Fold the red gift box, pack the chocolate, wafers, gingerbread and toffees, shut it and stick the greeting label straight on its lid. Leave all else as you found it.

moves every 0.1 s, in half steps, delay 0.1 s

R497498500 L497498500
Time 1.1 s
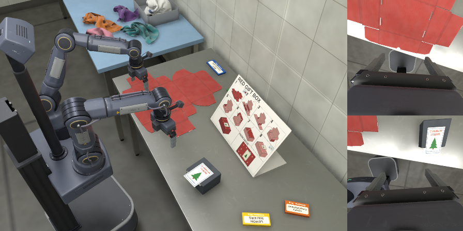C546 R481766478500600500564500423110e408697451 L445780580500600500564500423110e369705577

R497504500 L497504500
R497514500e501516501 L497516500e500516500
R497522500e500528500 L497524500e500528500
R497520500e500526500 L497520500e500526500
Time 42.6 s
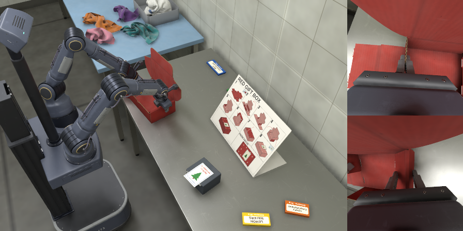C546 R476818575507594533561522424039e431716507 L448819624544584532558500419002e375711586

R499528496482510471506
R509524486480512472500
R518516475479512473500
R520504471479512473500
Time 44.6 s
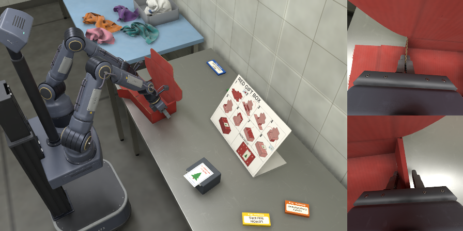C546 R480825568543590502549478415037e411715536 L449820623545583531557500418002e375711586

hold
hold
R500506497
R500518497
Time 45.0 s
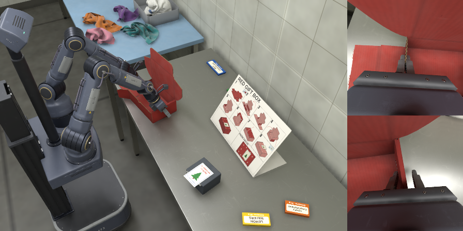C546 R481823568546589503549478415037e409714535 L448820623546584531557499418002e375711587

R500524497
R500526497
R500532497
R500538497
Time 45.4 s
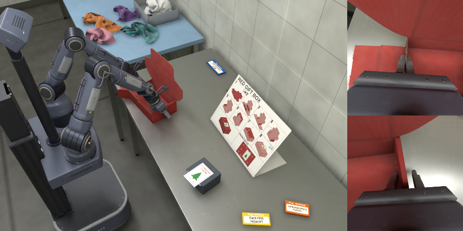C546 R481826568545589503549478415037e411716537 L449820623545584531557500418002e375711586

hold
hold
R503534497
hold
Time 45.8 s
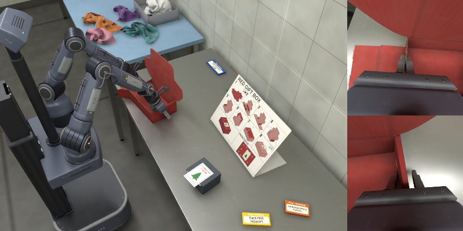C546 R480826568544590503549479415037e412716536 L448820623546583531557500418002e376711586

hold
L501500501500500500500
hold
hold
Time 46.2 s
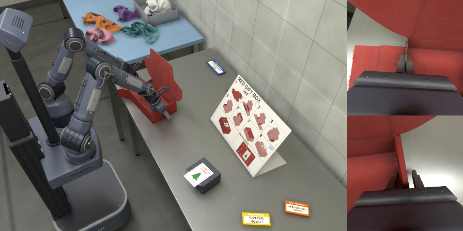C546 R480827568544590503549479415037e412716536 L448820623546583531557500418002e375711586

hold
L501500501500500500524
hold
hold
L501500501500498500500
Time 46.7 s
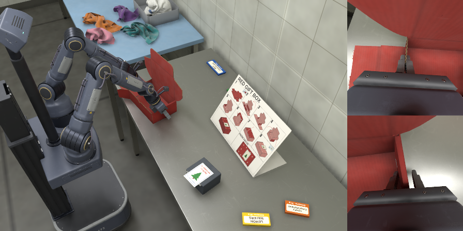C546 R480827568544590503549479416037e412716536 L448820623546583531556500417003e375711586

hold
hold
R503528497 L495490494497498506496
R503520497 L475458485489498515500
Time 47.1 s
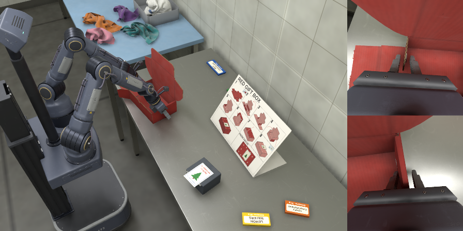C546 R480827568544590503549479416037e412716536 L448820623545584531557500418026e376711586

R503512497 L455434474486498521491
L435428464486500521500
L424448455486500518489
R501514499 L415466451485500519500
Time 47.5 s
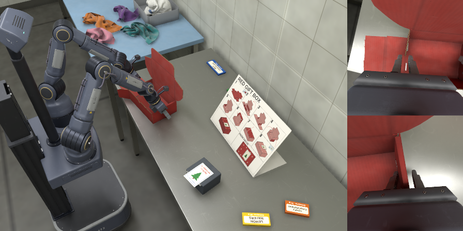C546 R480826568544590502549478416037e411716536 L438807618533591524558500419013e361705595

L408482449486500521497
R501514499 L406490450486500521500
L410506452486500521500
L421534458485500522500
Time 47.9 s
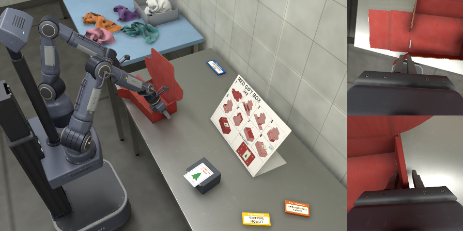C546 R480826568544590502549478416037e411716536 L419803608520597514558500419009e346700598

L442564469485500522491
L467590481486500521500
L493592504486500518500
L508572533489500512500
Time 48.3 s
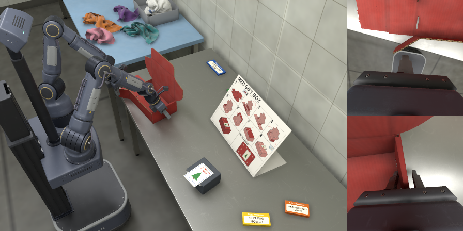C546 R480826568545590503549478416037e411716537 L409818603505600504558501419000e350701600

L523540558494500508500
L540508574
L559486571
L570474547
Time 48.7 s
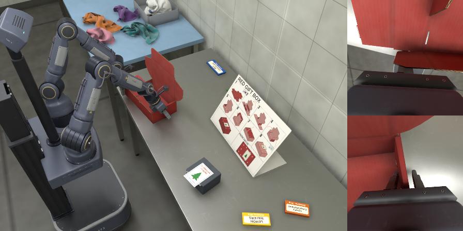C546 R480826568545590503549478416037e411716537 L415825616500600500558500419000e363708606

L578470518
L585470490
L577476463
L562486446
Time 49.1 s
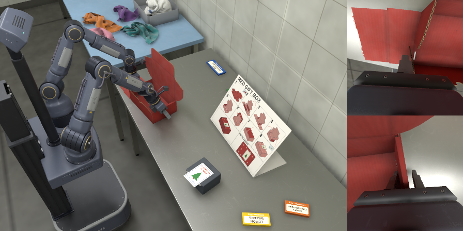C546 R480826568544590503549478416037e411716536 L434819616500600500558500419000e372713606

L538494438
L516498431
L500500432
L486500437
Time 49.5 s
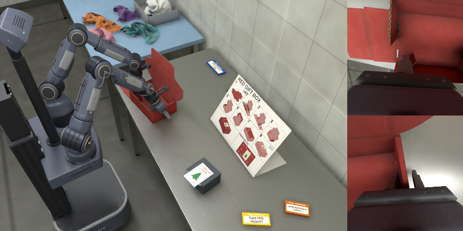C546 R480826568544590502549478416037e411716537 L439818605500600501558500419000e375714601

L480500454
L487500477
L500500503
L514500530
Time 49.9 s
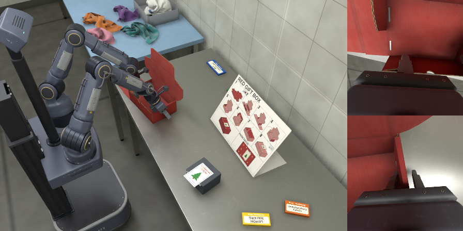C546 R480826568544590503549478416037e411716536 L436818597500600501558500419000e374712597

L517500557
L505500571
L488500582
L467502589
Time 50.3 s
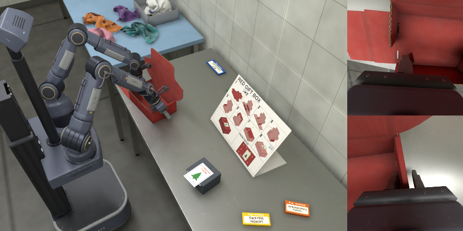C546 R480826568544590503549478416037e411716536 L439818609500600500558500419000e375714602

L453502594
L450502591
L453500594
L454500595
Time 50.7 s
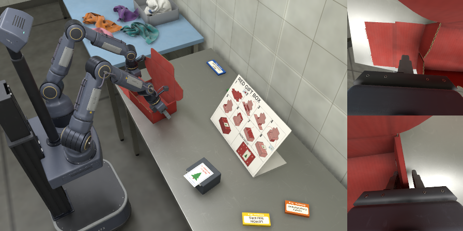C546 R480826568544590503549478416037e411716536 L430818629500600500558500419000e370713610

L456500591
L456500591
L458510587
L465534569
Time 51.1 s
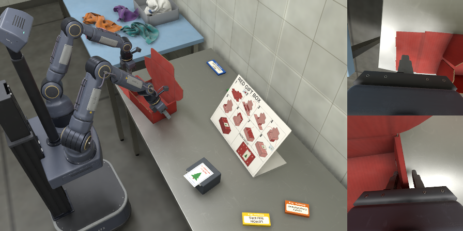C546 R480826568544590503549478416037e411716536 L420819651500600500558500419000e363715620

L475546547
L489528521
L498506504
hold
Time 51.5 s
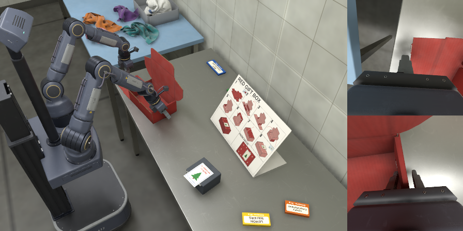C546 R480826568544590503549478416037e411716536 L417825658500600500558500419000e364718624

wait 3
L501498499
L503498497
hold
hold
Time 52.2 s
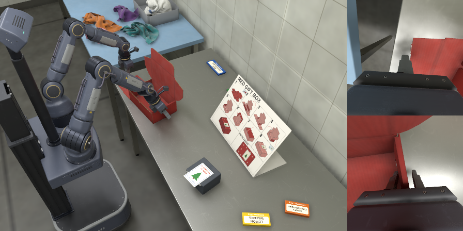C546 R480826568544590503549478416037e411716536 L417825658500600501558500419000e364718624

hold
L499516496
L498530491497498500500
L502522487
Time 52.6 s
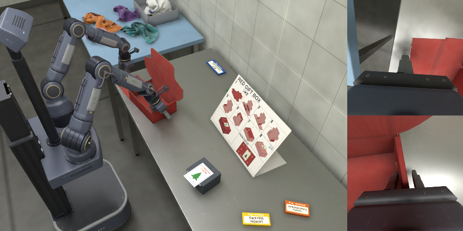C546 R480826568544590503549478416037e411716536 L417828657500600500558500419000e365719625

L509502483
L511478482
L509456486
L514442479490500492500
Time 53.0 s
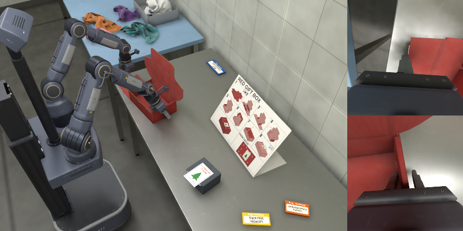C546 R480826568544590503549478416037e411716536 L417827655500600500559500419000e366719624

L521440470481500485500
L530444456473500479500
L537456448469502477500
L532486452467502476500
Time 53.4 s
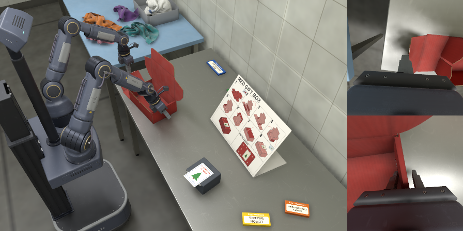C546 R480826568544590503549478416037e411716536 L421815650510599487559483421000e359716624

L523516466467500476500
L514526479467500476500
L511516485470500476520
L514478482479500473500
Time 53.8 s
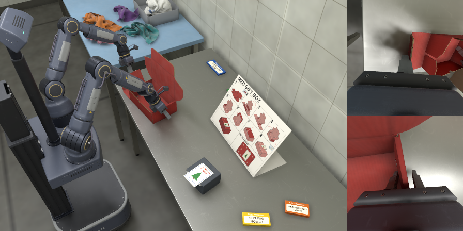C546 R480826568544590502549478416037e411716536 L426818644526590464553456428000e356720632

L521444470487500471540
L529438458489502473540
L534454451487502480540
L543474440482502484538
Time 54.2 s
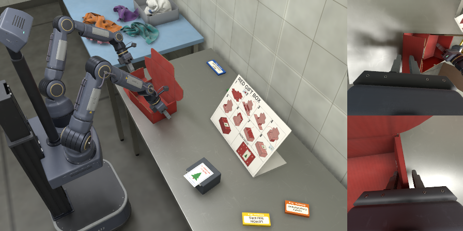C546 R480826568544590503549478416037e411716536 L430808638541579454542439433029e349719634

L549486432482502486500
L547498430488502492500
L546502434
L543510440
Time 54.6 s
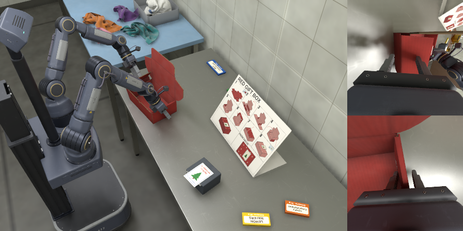C546 R480826568544590502549478416037e411716536 L441806623547570446537429440060e352721634

L538514447503500500500
L521520467514498506500
L508522485526498511497
L503520492533496516500
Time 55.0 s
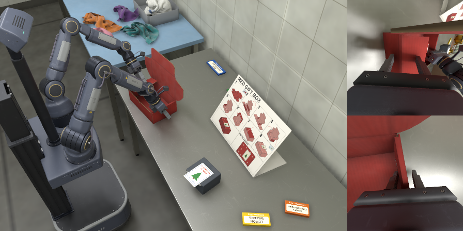C546 R480826568544590502549478416037e411716536 L447809616544576453540436434060e358719630

L503520494535496514495
L502524496536496513500
L502528496535494512494
L499528499536492510500
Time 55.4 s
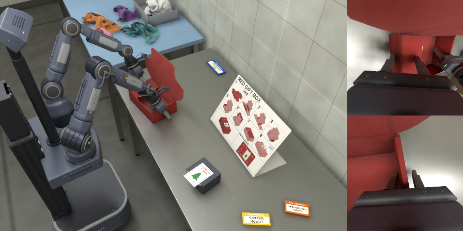C546 R480826568544590502549478416037e411716537 L447813616539588473547456423051e362715622

L500528497536492510489
L499532501536492510500
L499532499535492509490
L496532501535490509493
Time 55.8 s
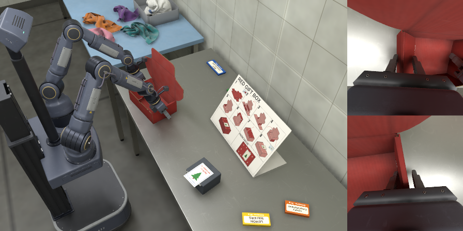C546 R481826568544590502549478416037e411716536 L446819617533595500554481418033e369711607

L496528501535490509506
L489524512532488509500
L480518526533488510500
L476508533532486511500
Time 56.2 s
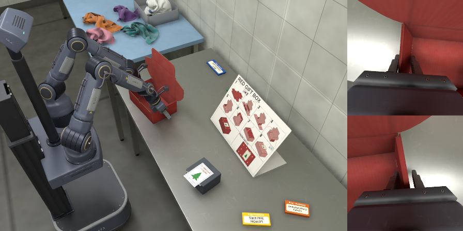C546 R481826567544590502549478416037e411716537 L444824619525593528561507421038e379713583

L477498529529486511500
L485492522521490508500
L489492518
L491506514
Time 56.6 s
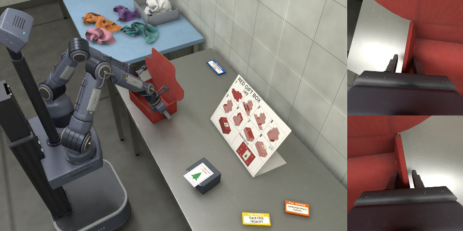C546 R481826568544590502549478415037e411716537 L442824621519589541565521427039e382716572

L494522511
L494534508
L494540508
L494538508
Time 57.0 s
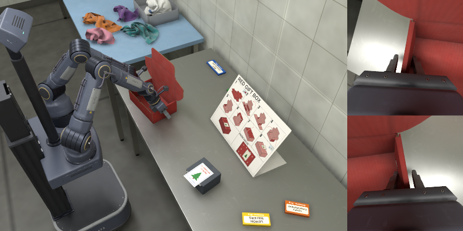C546 R481826568545589502549478415037e411716537 L442826622518589542565521427038e383717572

L495536510
hold
L497534511
hold
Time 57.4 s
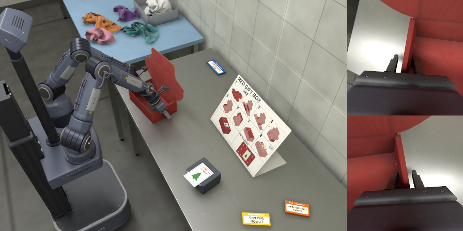C546 R480826568545589502549478415037e411716537 L441826621517590540565521427037e384717574

hold
L498508510
L498486510
L499480511
L498484510
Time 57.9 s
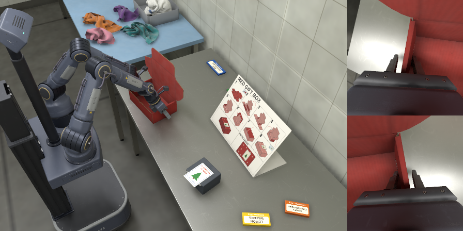C546 R480826568544590502549478415037e411716537 L441825622516590540565521427037e383717573

L497490508
L495496507
L495506507
L495516507
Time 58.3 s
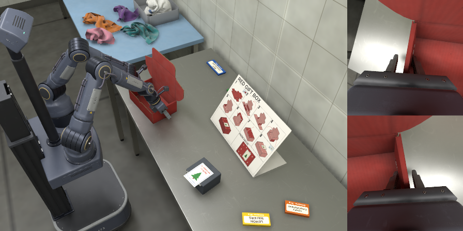C546 R481826568544590503549478416037e411716536 L442823622518589542565521427038e382716572

L495522507
L495528507
L495534507
L495538507
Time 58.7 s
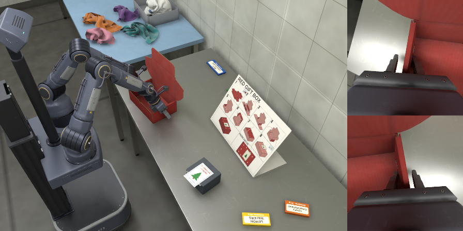C546 R480826568545589502549478415037e411716537 L442826622519589541565520427038e384717572

L494536508
hold
L495534510
hold
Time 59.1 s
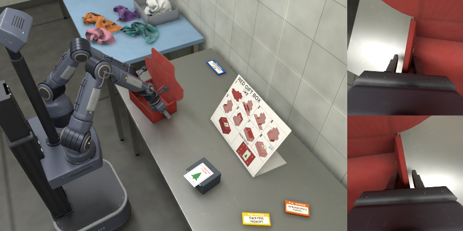C546 R480826568545589502549478415037e411716537 L441826622517590540565520426037e384717574

hold
R500502506507494510507 L506510500493504498506
R498484515510490523500 L513484494479508498500
R499446517514488528500 L517446492473510494500
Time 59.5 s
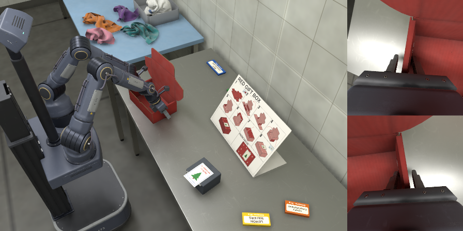C546 R480826569539592505552482416037e413716535 L442826621517593534563516424037e383716577

R494416514516488526500 L510414491472510493500
R493432507512492519500 L500432492482506495500
R494474503 L499474499493502498500
hold
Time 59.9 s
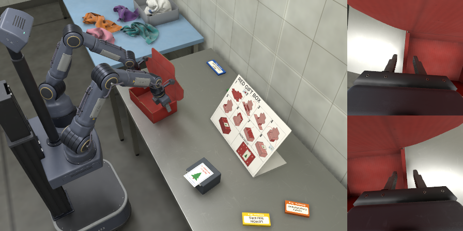C546 R480814571523596514559498419044e421712517 L444814619521596518559502419043e372709592

hold
hold
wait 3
R499502499 L497502500
hold
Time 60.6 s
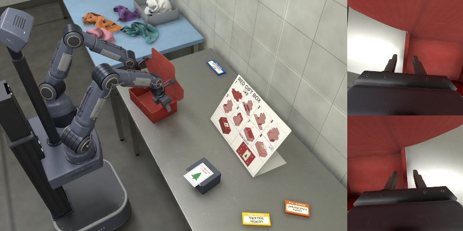C546 R480814571523596514559498419044e422712517 L444814620521596517559502419043e372709592

hold
hold
R497496500 L497496500
R499486499e501488501 L497488500e503490497
R499474499e501474501 L499474499e504476499
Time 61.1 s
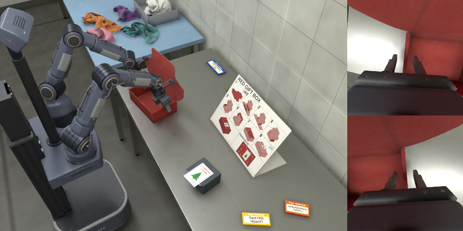C546 R480814571523596514559498419044e422712517 L444814620521596517559502419043e372709592

R499462499e503462503 L499462499e504464499
R497454500e500458500 L499454499e500458500
R497446500e500456497 L499446499e497456500
R497452500e501458499 L499452499e499458501
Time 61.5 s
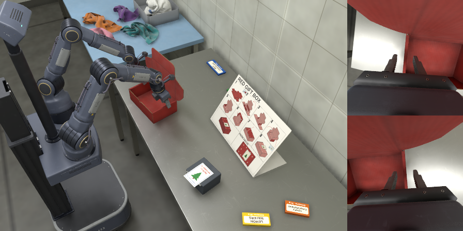C546 R479803571523596514559498419044e421702516 L444803620521596517559502419043e371699592

R499454499e501460501 L499456501e501460501
R500458500e503460503 L499458501e504460502
R499460499e503460503 L499458499e503460500
R499460499e503460503 L499458499e503460500
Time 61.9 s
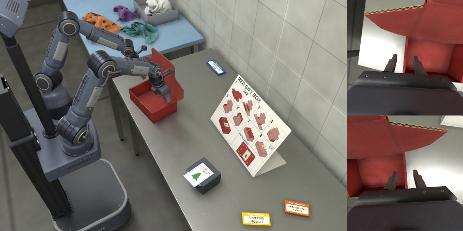C546 R480795571523596514559498419044e421695516 L444795620521596517559502419043e371693592

R497456500e501460501 L499458499e503460500
R497456500e501460501 L497458500e503460500
R497458500e501460501 L499458499e501460501
R499456499e501458501 L499456499e501458501
